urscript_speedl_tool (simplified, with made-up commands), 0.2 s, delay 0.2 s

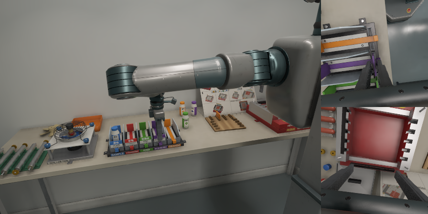R 737 432 1274, 0 100 0, -98 0 -18, 128. L -35 530 886, 0 100 0, 18 0 -98, 20. Base. Camera 601, -2 38 93, 100 6 0

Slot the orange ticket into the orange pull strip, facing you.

right: speedl(in_tool([0.000, 0.000, 0.000, 0.00, 0.00, 0.00]), a=5)
right: rq_move(0)
left: speedl(in_tool([0.010, -0.001, -0.097, 0.00, 0.00, 0.00]), a=5)
left: rq_move(216)
set_base([0.000, 0.000, 0.00])
